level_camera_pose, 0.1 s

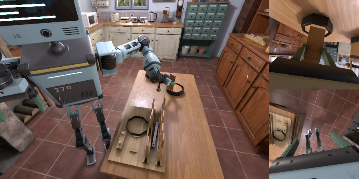R -398 325 301, 0 100 0, -94 0 -34, 110. L 285 580 856, 70 52 49, -57 0 82, 55. Base. Camera 1510, -1 61 80, 100 2 0
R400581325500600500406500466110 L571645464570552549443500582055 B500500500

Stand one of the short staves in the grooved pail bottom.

L571645464570552549443500582046
